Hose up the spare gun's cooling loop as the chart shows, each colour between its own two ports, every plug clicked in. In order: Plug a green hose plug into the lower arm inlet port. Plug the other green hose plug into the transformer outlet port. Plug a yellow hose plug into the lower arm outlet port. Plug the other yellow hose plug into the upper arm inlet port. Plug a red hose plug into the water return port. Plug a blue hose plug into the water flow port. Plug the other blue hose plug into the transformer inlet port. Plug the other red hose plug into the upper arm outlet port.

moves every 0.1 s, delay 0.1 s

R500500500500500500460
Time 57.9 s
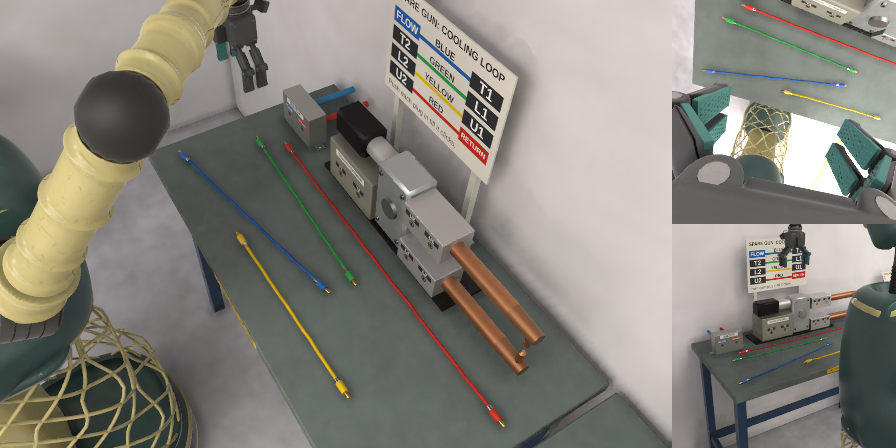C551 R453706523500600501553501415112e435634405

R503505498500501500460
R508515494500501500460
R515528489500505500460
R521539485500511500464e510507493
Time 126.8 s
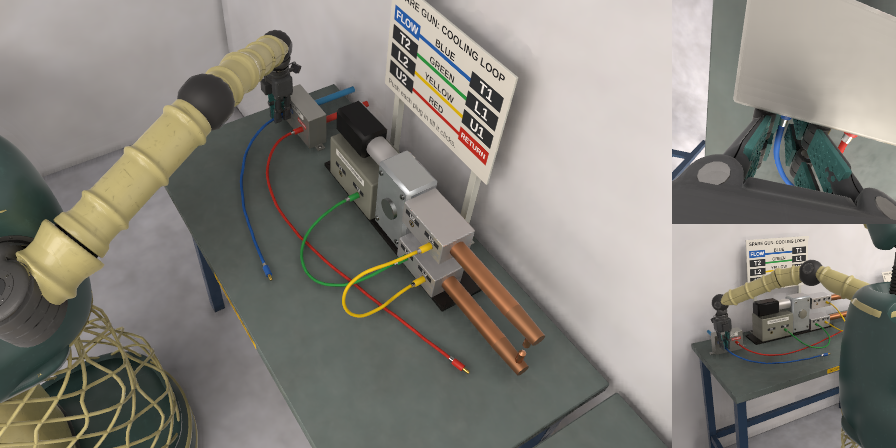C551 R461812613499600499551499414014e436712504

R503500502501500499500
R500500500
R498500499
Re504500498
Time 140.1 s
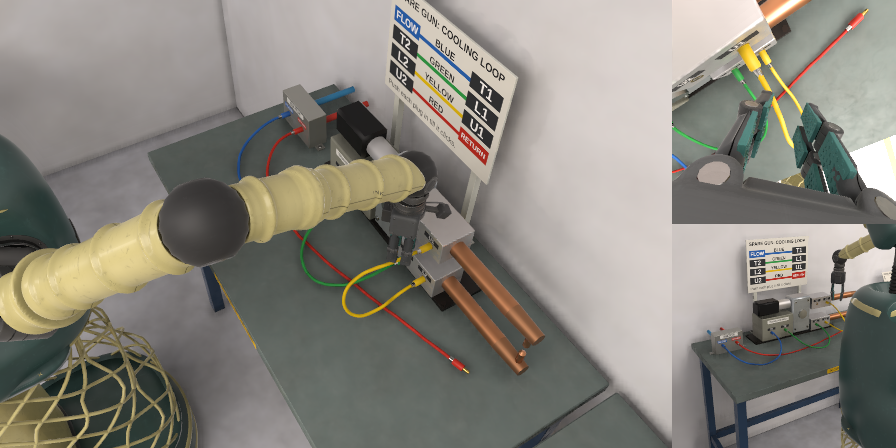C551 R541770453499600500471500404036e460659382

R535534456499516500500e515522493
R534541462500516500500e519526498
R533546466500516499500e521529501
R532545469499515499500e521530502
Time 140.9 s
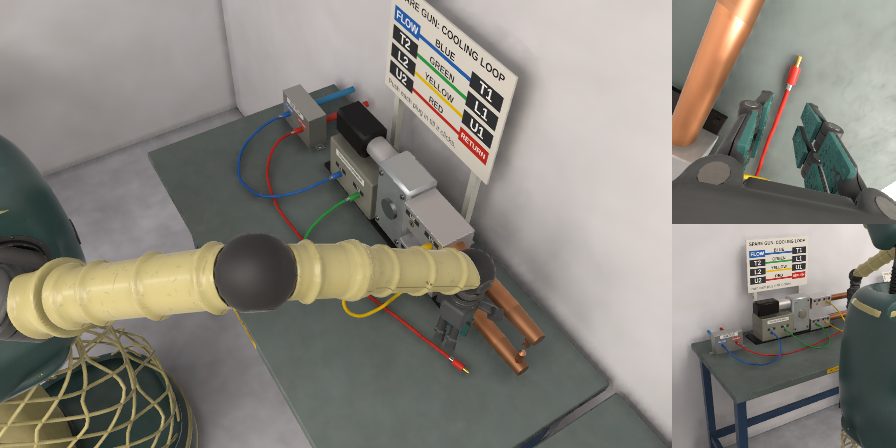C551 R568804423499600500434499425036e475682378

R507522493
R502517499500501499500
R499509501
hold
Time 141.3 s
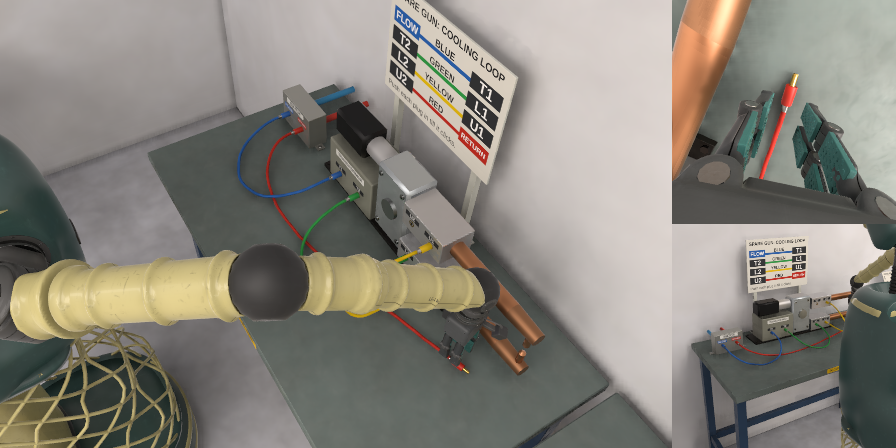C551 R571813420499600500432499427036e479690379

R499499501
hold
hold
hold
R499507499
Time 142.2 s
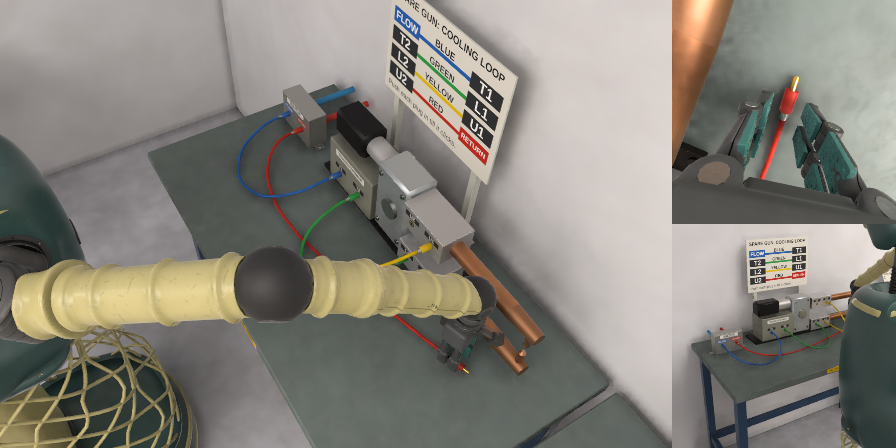C551 R571820419499600500432499427036e480693380

R499507501
R499503501
hold
hold
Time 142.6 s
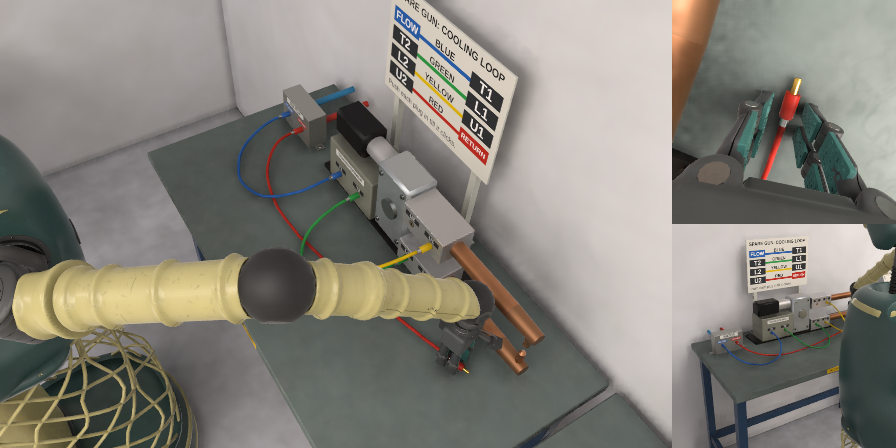C551 R571823419500600500432500427036e481695381

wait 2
R500500500500499500464
hold
R499499500
hold
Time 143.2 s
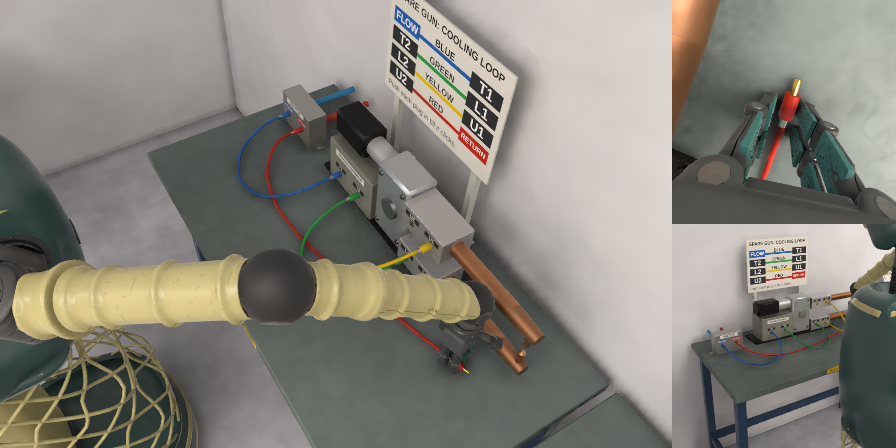C551 R571823419500600500432500426017e482695381

R498497500
R494490497
R487480494e489482486
R475467490e481469479
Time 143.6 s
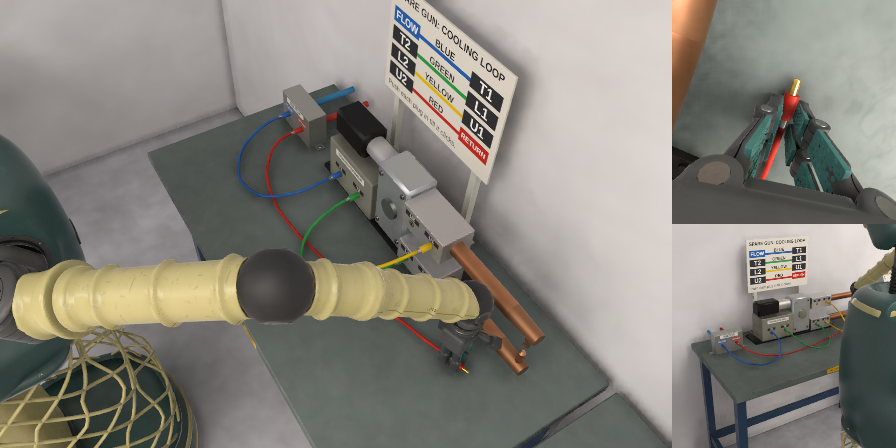C551 R570821419499600500432500426014e481693380

R465459487e473459475
R458455487e468456474
R455455487e465457474
R453455487499498501500e461458473
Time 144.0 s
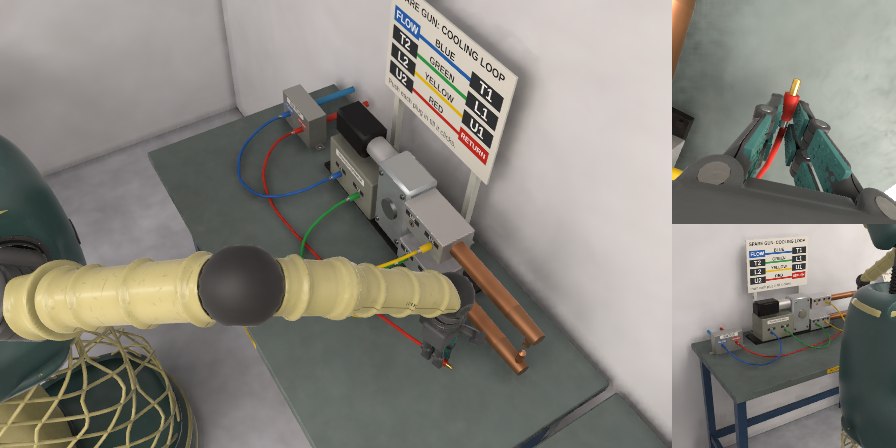C551 R556805413501600500432501426014e469677369

R452455487499495501500e459461472
R451454486499491502500e457466469
R451453486500486502500e455472466
R452455487500483502500e453474469
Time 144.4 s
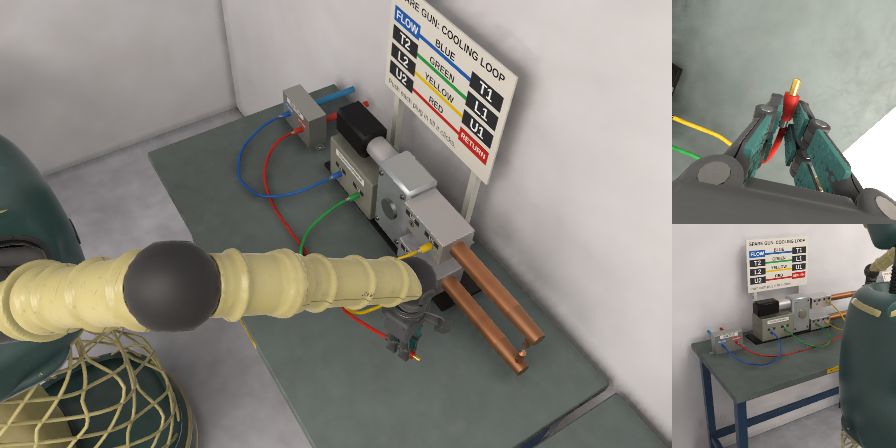C551 R536786408501600500438501421014e451659356

R453457488499482502500e452470482
R462465494499485502500e462475492
R472476501499489502500e473476507
R479484504499491502500e477467534
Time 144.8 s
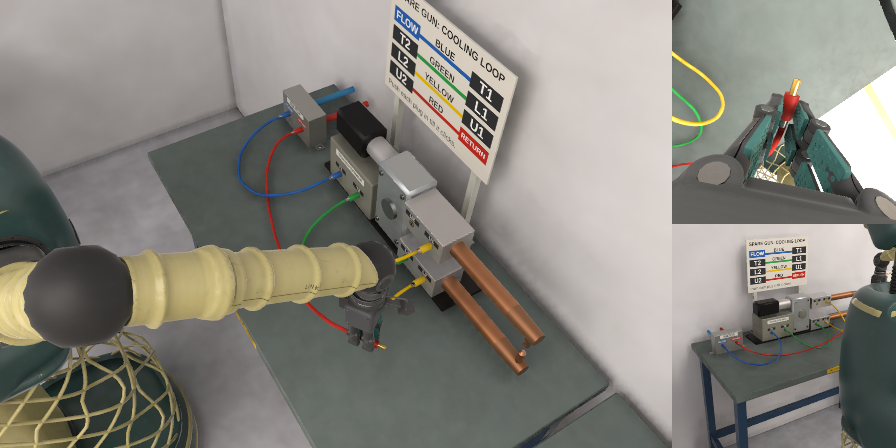C551 R516768403501600501459501409014e431647346

R481486504500492501500e475460552
R479484505500493500500e473462557
R472484517500490500500e472467557
R465487534500484501500e471472559
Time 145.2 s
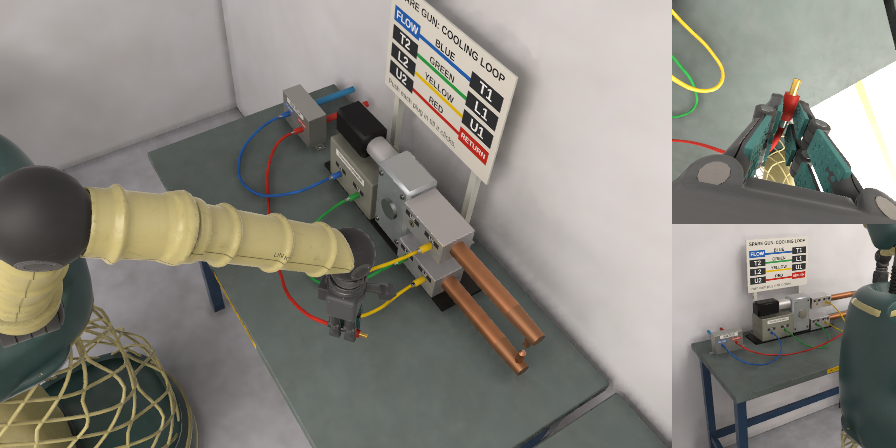C551 R507762404500600500471500404014e419631365

R470495550499481501500e483482551
R484504561500481501500e504496535
R504513561500480501500e527508526
R523520556501480501500
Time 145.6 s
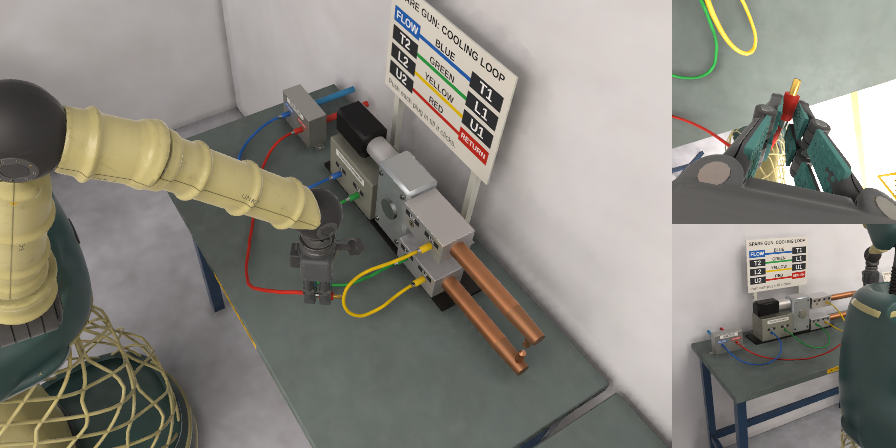C551 R495759424500600499496499400014e413623387

R535523552502481501500
R540524550502481501500
R541522547501481500500
R541521544501482499500
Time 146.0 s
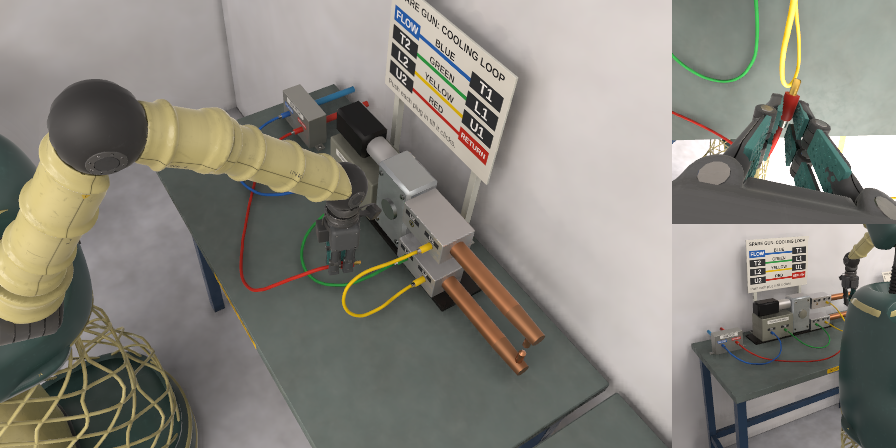C551 R508768448498600499526500403014e433633398

R538519539501484499500e539531517
R534516534501487499500e534530514
R530511527501492499500
R526506521501496499500
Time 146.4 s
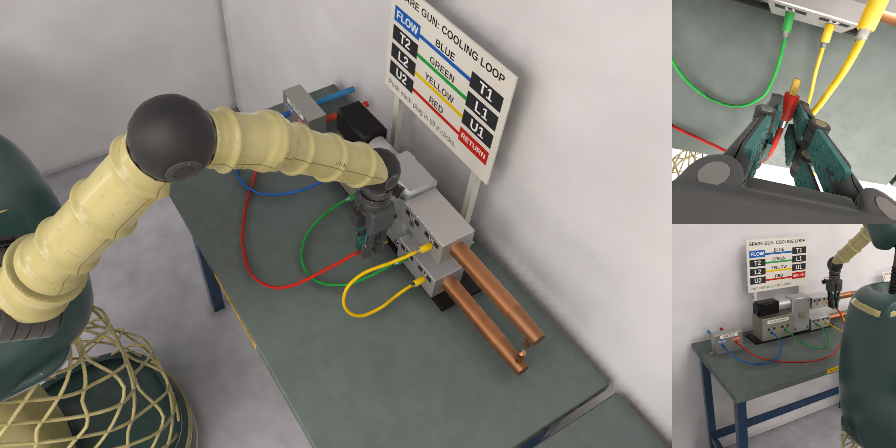C551 R524777465498600499548500412014e449646407

R520502515501498500500
R515501509
R509500505
R503499502500500499500
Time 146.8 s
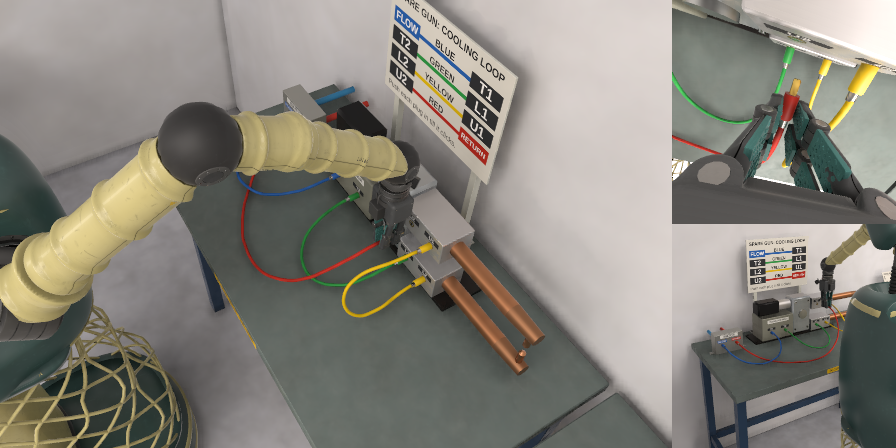C551 R533779472498600499552500414014e456653412

hold
hold
hold
R500501501
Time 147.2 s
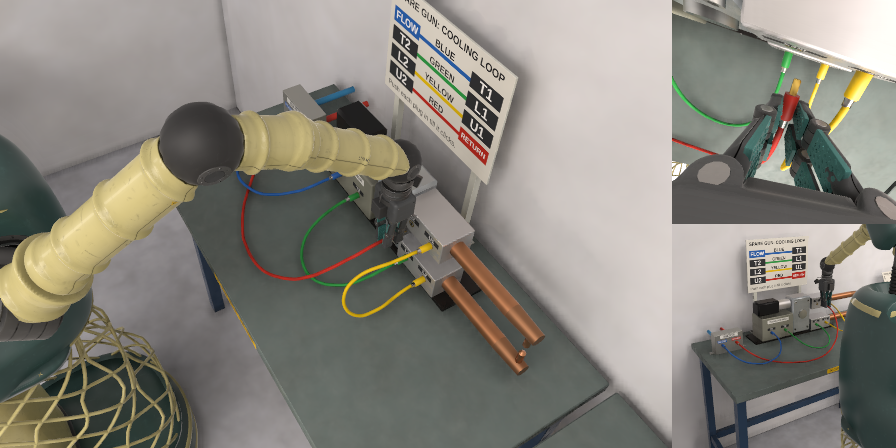C551 R534778473499600499552500414014e456653412

R501500504
R502499508
R503498510
R504499509
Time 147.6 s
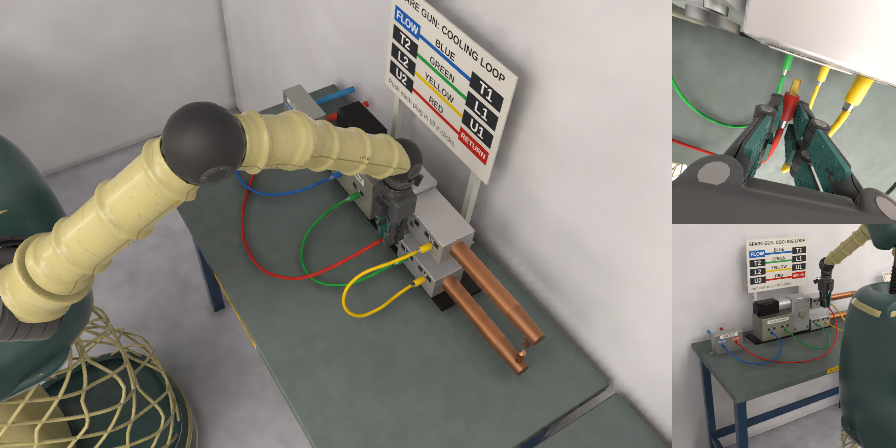C551 R535779474499600499552500414014e456654414

R503499506
R503500503
hold
hold
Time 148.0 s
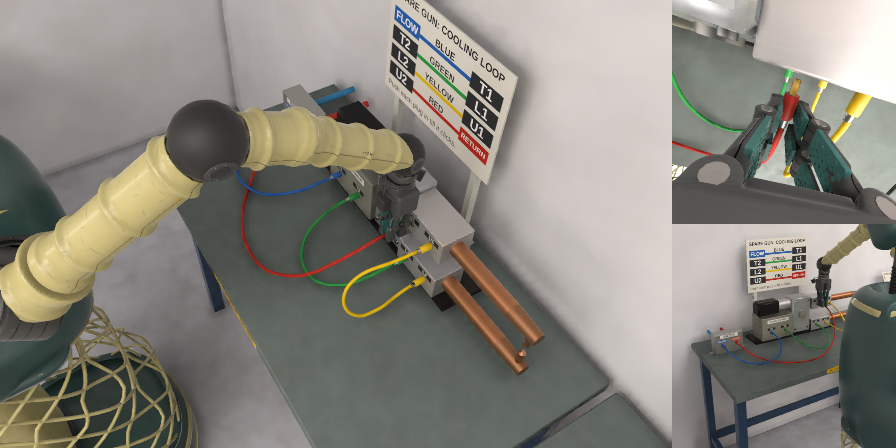C551 R536778477499600499552500414014e457655416

hold
R500500502
R502501503
R503503504
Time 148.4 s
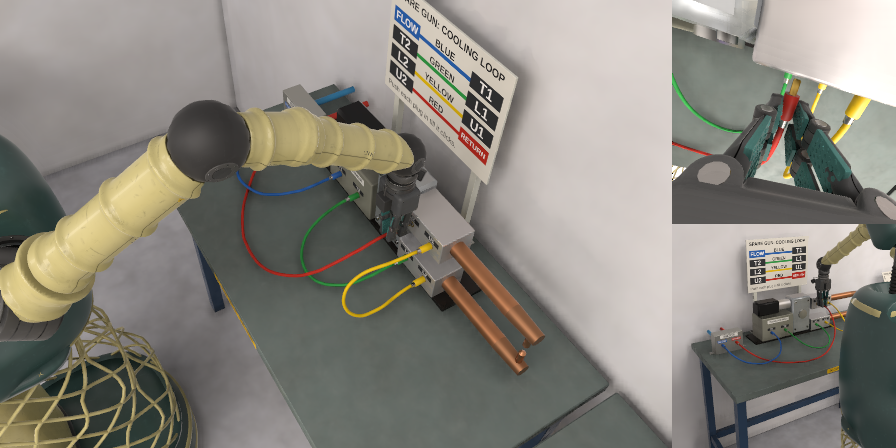C551 R537779477499600499552500414014e457655416

R504504504
R505501504
R506498504
R505499503
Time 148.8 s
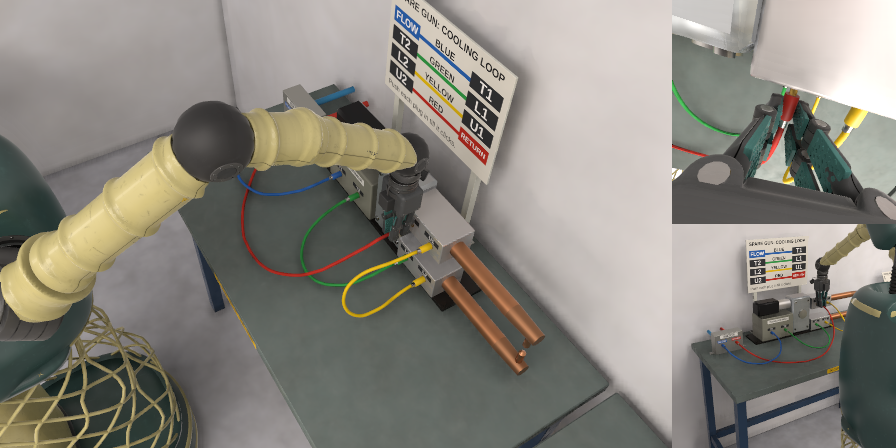C551 R539780479499600499552500414014e459657418

R503499502500500500500
hold
hold
R504499503
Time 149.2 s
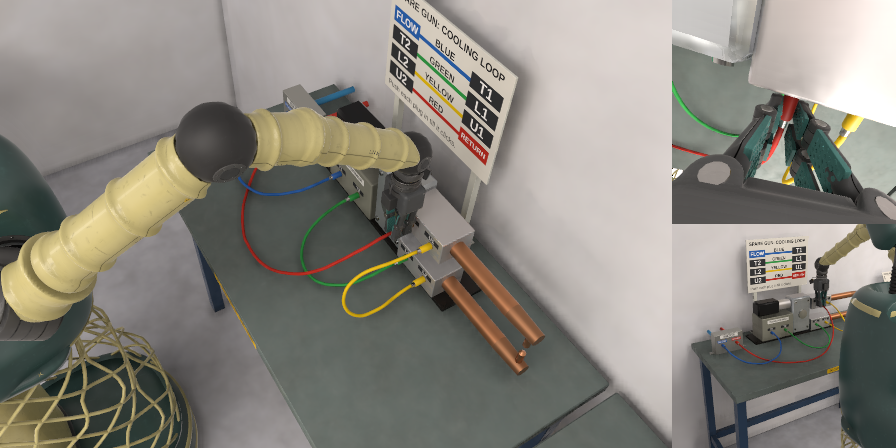C551 R540780479498600499552500414014e459658418

R507499505501500499500
R509499506
R510500507501500498500
R510500507
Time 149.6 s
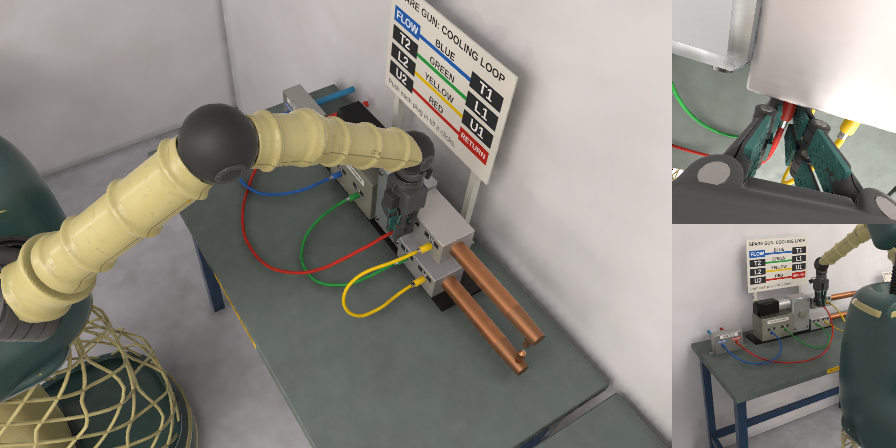C551 R541780480498600499552500414014e460659419

hold
R504499503
R501499501
R499498500501500499500
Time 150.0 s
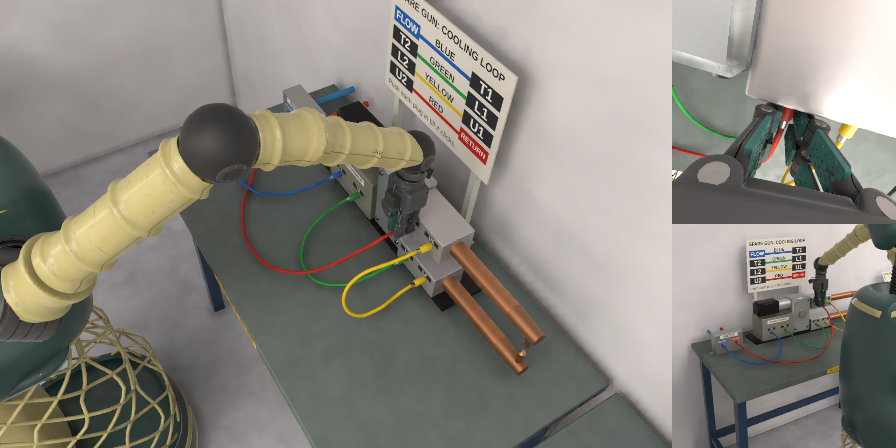C551 R541780480498600499552500414014e461660420

R497498499500500500500
hold
hold
R497498500500499500528
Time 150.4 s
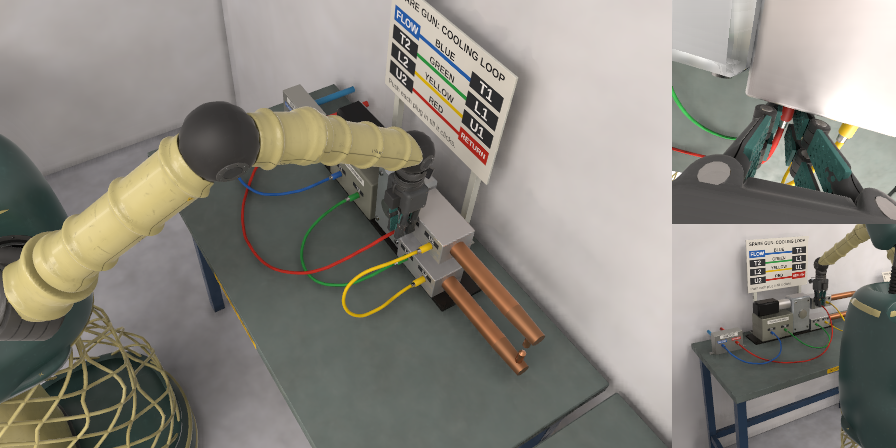C551 R541780480499600499551500414014e460659419

hold
hold
hold
hold
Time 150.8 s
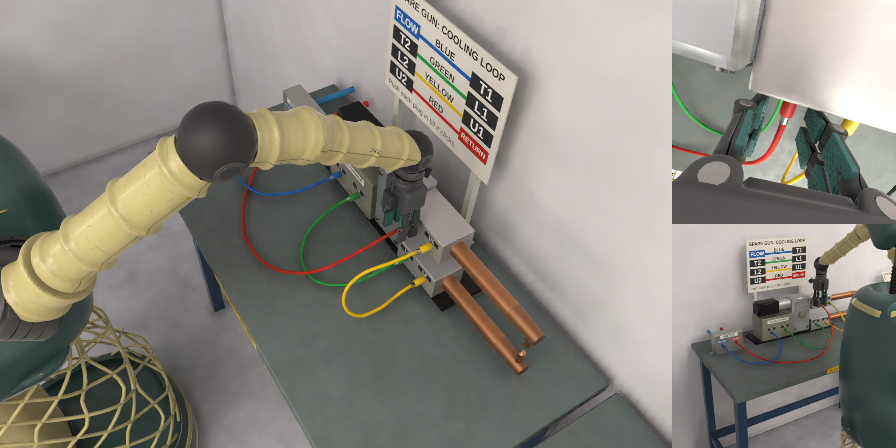C551 R541779480499600499552500415042e460658419

hold
R497495499
R494486497
R489477493
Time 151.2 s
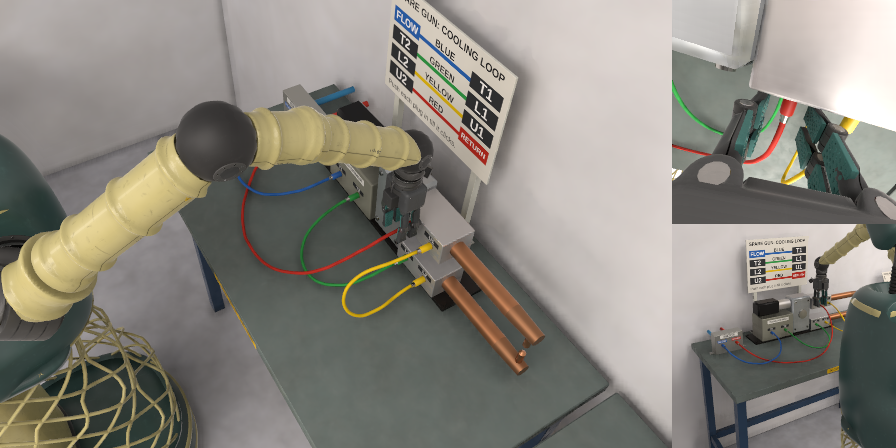C551 R540778480499600499552500415043e459658419

R481469489e482478482
R475465486
R472466484
R472470484
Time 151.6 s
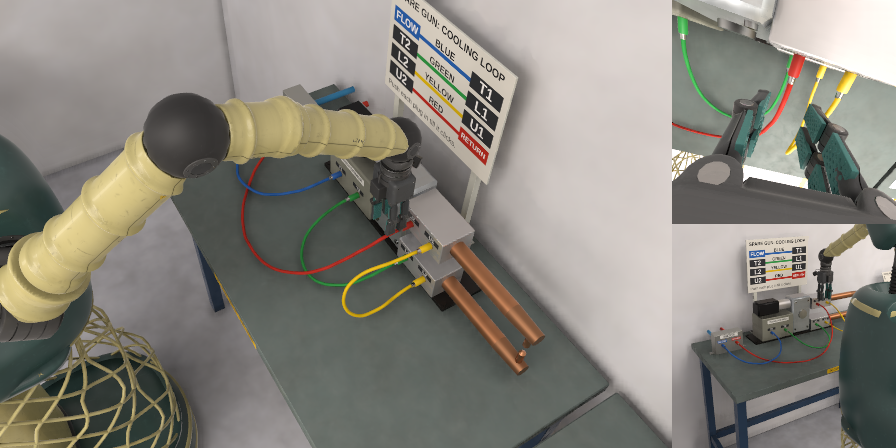C551 R531765474499600500552500415042e451648412

R475474486
R479478488
R483482490
R489488494
